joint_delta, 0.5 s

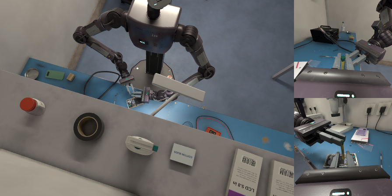R joints 33 58 -107 119 44 -13 39, 386 -57 98, 74 59 -32, 63 -78 0, 20. L joints 13 42 -46 104 -33 17 25, 408 -34 137, 17 -97 -20, -99 -16 -4, 13. Torso joints 748. Base. Camera 782 179 1459, -27 -8 -96, -29 96 0

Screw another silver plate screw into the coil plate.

R501501501498497501503500 L503497499497499500500487
